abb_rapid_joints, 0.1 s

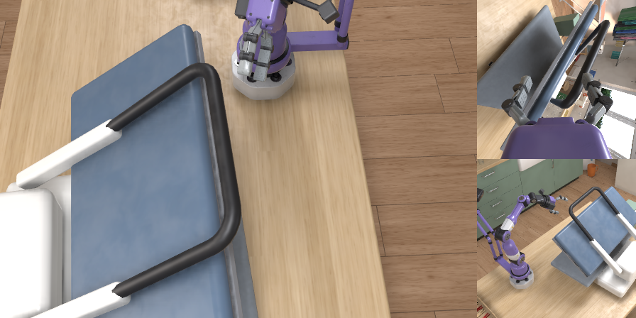R joints -13 -19 93 40 49 83, 331 -49 402, 77 -26 -59, 52 -28 81, 82. Camera 887 -88 1095, -52 2 -86, 4 100 -1
MoveAbsJ [-12.7,-19.5,93.0,39.9,49.3,83.0], vmax, fine, tool0;
g_MoveTo 81.8;

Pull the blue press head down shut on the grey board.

MoveAbsJ [-9.3,-16.7,87.5,37.3,52.2,91.0], vmax, fine, tool0;
